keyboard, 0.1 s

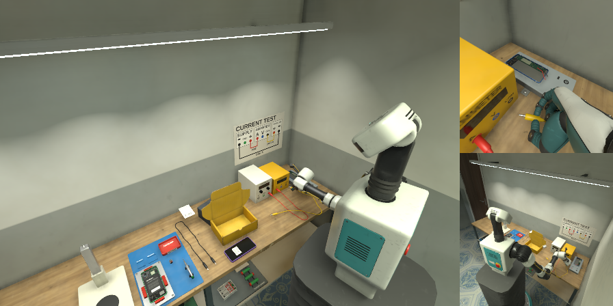R 373 960 1173, -44 89 14, 68 23 70, 1, tips 18 34 106, 20 55 108, 7 45 62, -10 43 55, -22 41 51. Base. Camera 999, -2 50 87, 100 4 0

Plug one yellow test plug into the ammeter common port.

> a3 f3 w4 k1 e3 x1 thumb 2 1 -1 index 0 1 0
